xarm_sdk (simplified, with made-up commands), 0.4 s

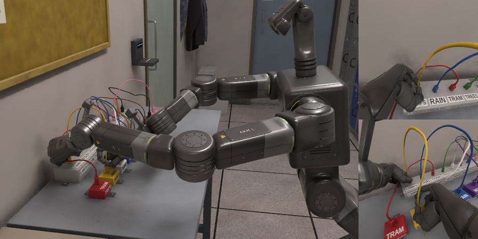R 646 190 872, 44 51 -74, 76 -65 0, 0, tips 18 37 106, 24 50 107, 7 45 63, -10 43 56, -22 42 51. L 766 172 891, 10 -66 -74, -99 -16 0, 0, tips 18 -36 106, 19 -53 108, 7 -45 63, -10 -43 55, -22 -42 51. Base. Camera 260 1175 1376, 15 -94 -32, -99 -16 1
right.set_servo_cartesian([645.8, 189.7, 871.5, -179.9, -42.3, 49.4])
right.set_gripper_position(0)
right.move_thumb(17.5, 36.6, 106.1)
right.move_index(24.1, 49.9, 107.1)
right.move_middle(6.6, 45.0, 62.8)
right.move_ring(-9.9, 43.2, 55.7)
right.move_little(-21.8, 41.9, 51.1)
left.set_servo_cartesian([765.7, 172.1, 890.6, 179.8, -42.0, -80.7])
left.set_gripper_position(0)
left.move_thumb(17.7, -36.5, 106.3)
left.move_index(19.0, -52.6, 107.6)
left.move_middle(6.5, -45.1, 62.5)
left.move_ring(-10.3, -43.3, 55.5)
left.move_little(-21.9, -41.7, 50.8)
base.move(0.0, 0.0, 0.0)

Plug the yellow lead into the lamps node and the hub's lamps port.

right.set_servo_cartesian([645.9, 188.7, 872.0, -179.8, -42.3, 49.4])
right.set_gripper_position(5)
right.move_thumb(18.5, 47.0, 101.0)
right.move_index(20.5, 44.5, 102.7)
right.move_ring(-10.0, 42.7, 56.0)
right.move_little(-21.5, 41.9, 51.1)
left.set_servo_cartesian([766.4, 172.8, 890.8, 179.7, -42.0, -80.6])
left.set_gripper_position(3)
left.move_thumb(18.7, -46.4, 101.2)
left.move_index(20.4, -45.2, 102.8)
left.move_middle(6.5, -44.4, 63.1)
left.move_ring(-10.1, -42.8, 55.5)
left.move_little(-21.3, -41.3, 51.6)
base.move(0.0, -0.1, 0.0)
